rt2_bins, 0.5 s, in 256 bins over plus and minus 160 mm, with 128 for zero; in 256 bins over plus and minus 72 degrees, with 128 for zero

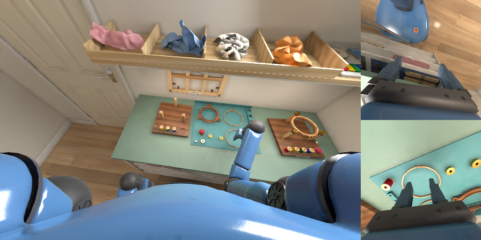R 434 -396 911, 13 -4 -99, 32 95 1, 43. L 161 212 877, 0 0 -100, 0 100 0, 94. Base. Camera 100 0 1665, 55 0 -84, 0 -100 0

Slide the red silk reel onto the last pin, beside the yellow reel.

0 110 49 122 127 126 100 139 128 128 128 128 128 128 0 128 128 128
